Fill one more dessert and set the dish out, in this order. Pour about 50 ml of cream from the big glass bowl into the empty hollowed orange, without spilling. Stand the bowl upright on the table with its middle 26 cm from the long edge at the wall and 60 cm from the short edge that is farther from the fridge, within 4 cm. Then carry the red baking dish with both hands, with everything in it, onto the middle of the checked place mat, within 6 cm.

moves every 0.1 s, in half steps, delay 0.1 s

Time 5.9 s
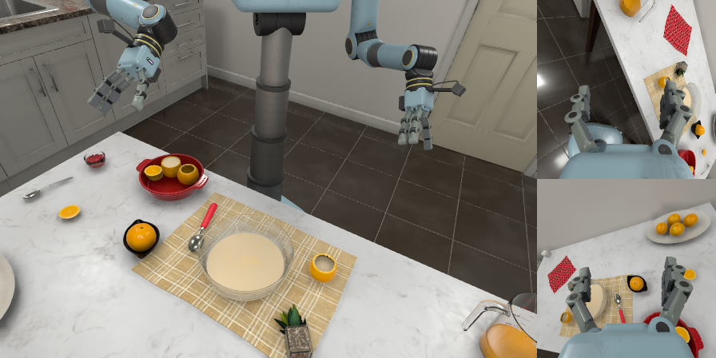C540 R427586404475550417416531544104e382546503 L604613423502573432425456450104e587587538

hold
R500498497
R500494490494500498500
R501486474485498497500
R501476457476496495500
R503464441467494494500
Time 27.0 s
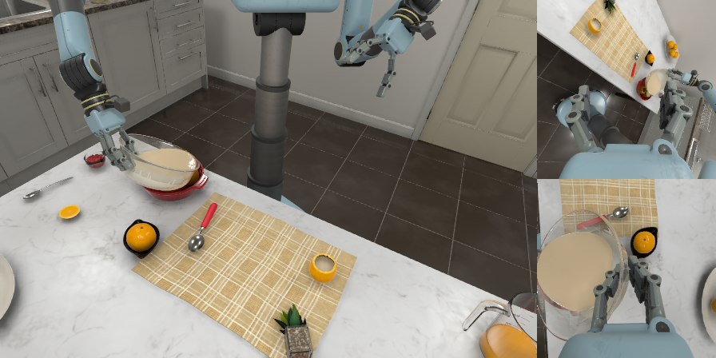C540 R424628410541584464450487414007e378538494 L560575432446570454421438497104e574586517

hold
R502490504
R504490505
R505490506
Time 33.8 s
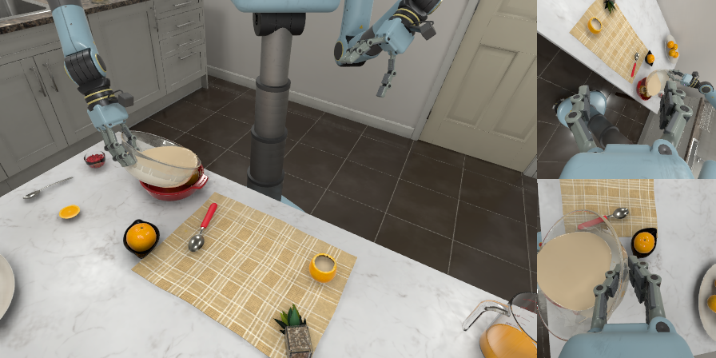C540 R425626412539584462450485415007e376532493 L560575432446570454421438497104e574586517

hold
hold
hold
hold
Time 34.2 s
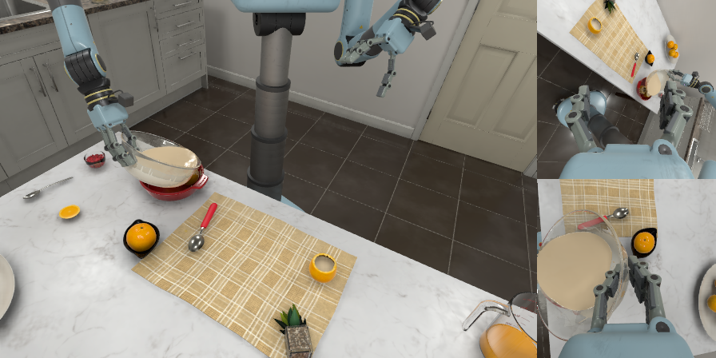C540 R425626412539584462450485415007e376532493 L560575432446570454421438497104e574586517

hold
hold
hold
R504490505
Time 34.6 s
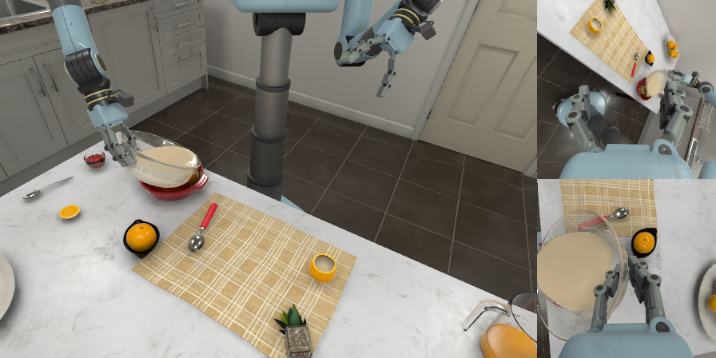C540 R425626412539584462450485415007e376532493 L560575432446570454421438497104e574586517

hold
R504492505507500497500
R505492503
hold
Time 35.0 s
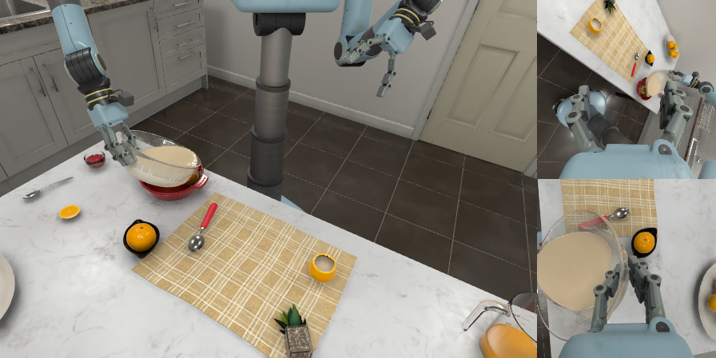C540 R425626412539584462450485415007e376532493 L560575432446570454421438497104e574586517

hold
R505492503
hold
hold
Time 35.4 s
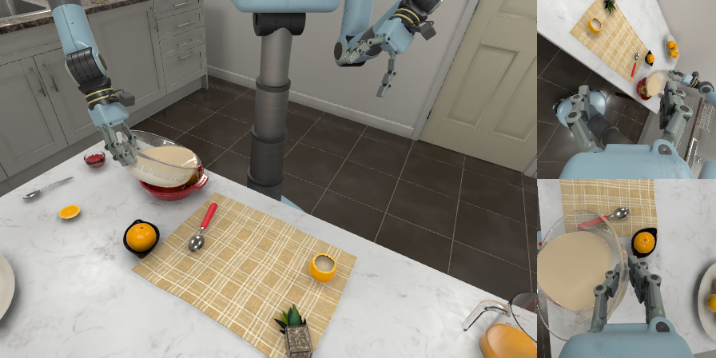C540 R425626412539584462450485415007e376532493 L560575432446570454421438497104e574586517

R504492505
hold
R504492505
hold
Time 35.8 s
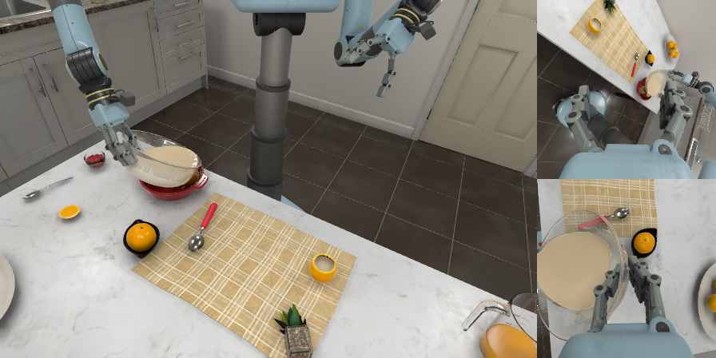C540 R425626412539584462450485415007e376532493 L560575432446570454421438497104e574586517

hold
hold
hold
hold
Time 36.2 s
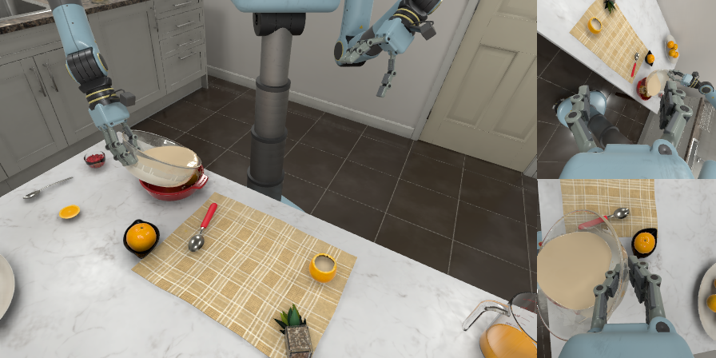C540 R425626412539584462450485415007e376532493 L560575432446570454421438497104e574586517

R504490505505500496500
hold
hold
hold
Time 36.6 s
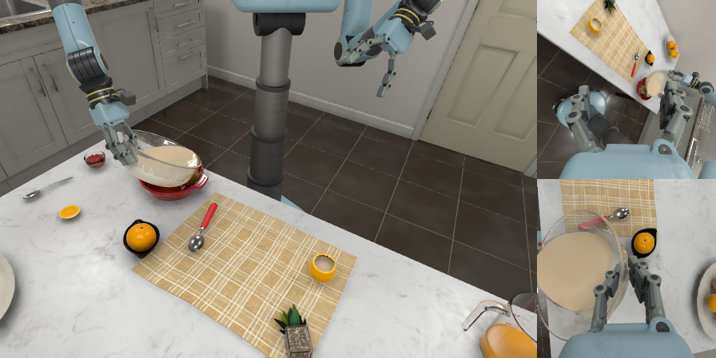C540 R425626412538584462450484415007e376531492 L560575432446570454421438497104e574586517

R503492502
hold
hold
hold
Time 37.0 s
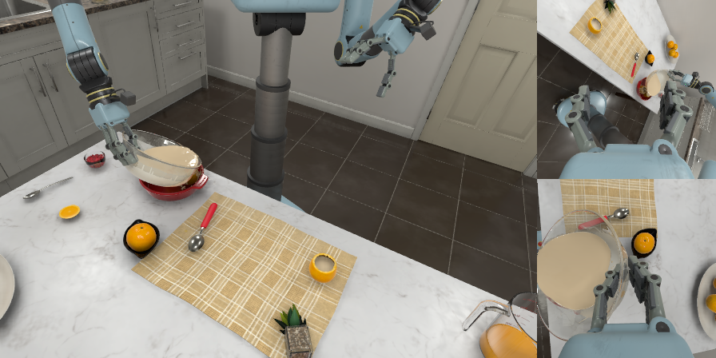C540 R425626412538584462450484415007e376531492 L560575432446570454421438497104e574586517

hold
hold
R505494503
hold
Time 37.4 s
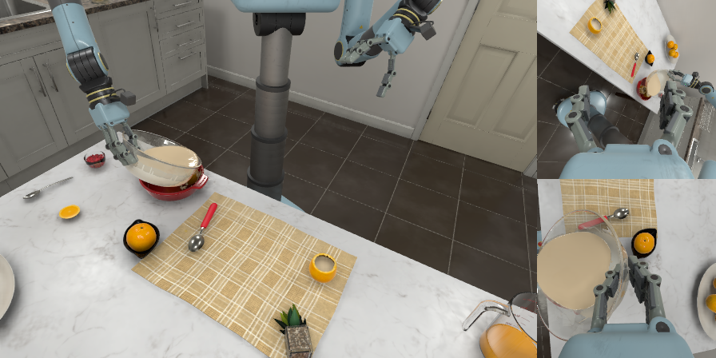C540 R425626412538584462450484415007e376531492 L560575432446570454421438497104e574586517

hold
hold
hold
hold
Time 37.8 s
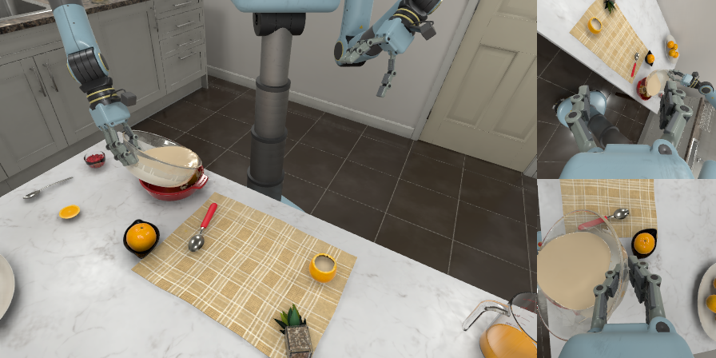C540 R426626412538584462450484415007e376532493 L560575432446570454421438497104e574586517

hold
hold
R502492504506500495500
R502494504507500493500
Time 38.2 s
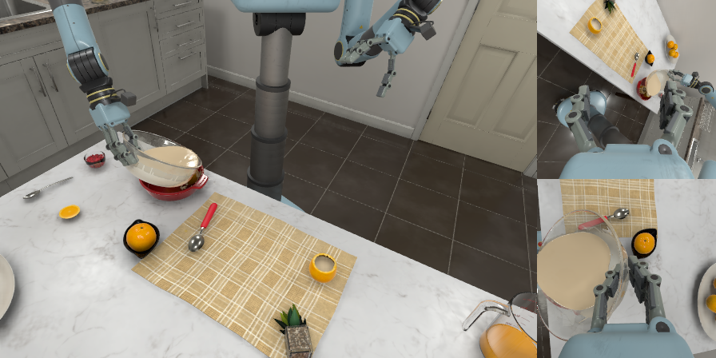C540 R426626412538584462450484415007e376532493 L560575432446570454421438497104e574586517

R502496501510500492500
R502496501510500492500
R500496500509500491500
R500498500509502491500
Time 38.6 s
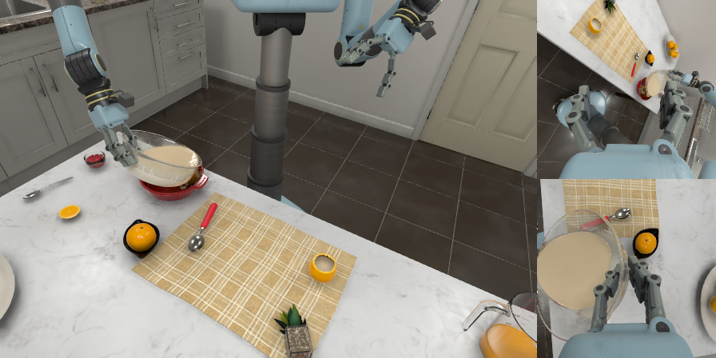C540 R425626412540584464450487414007e377533493 L560575432446570454421438497104e574586517

R497500498511502491500
R497500498512500489500
R496498495511500488500
R498498496510500490500
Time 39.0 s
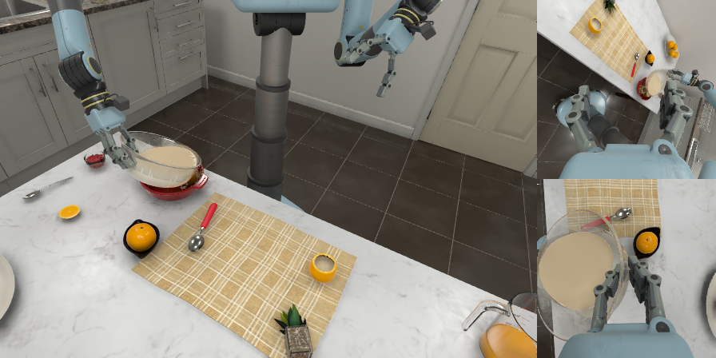C540 R424628411543584467450492414007e378537493 L560575432446570454421438497104e574586517

R497498498510502492500
R499496502510500492500
hold
R500494503
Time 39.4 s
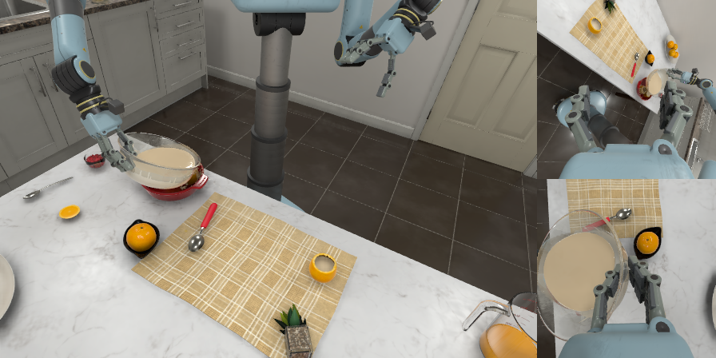C540 R424629410545583469449496414007e380540493 L560575432446570454421438497104e574586517

hold
hold
hold
hold
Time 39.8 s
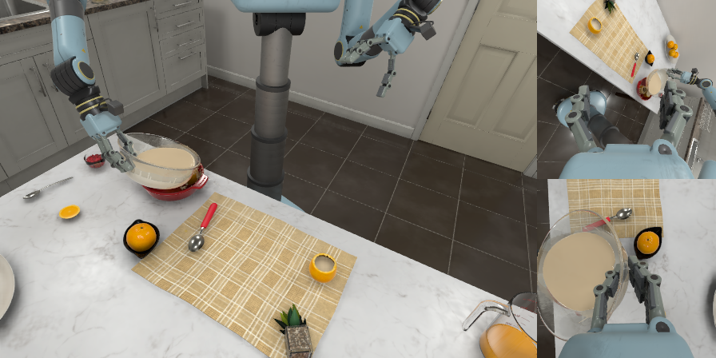C540 R423629410546583469449496414007e380541493 L560575432446570454421438497104e574586517

hold
R499490504
hold
hold
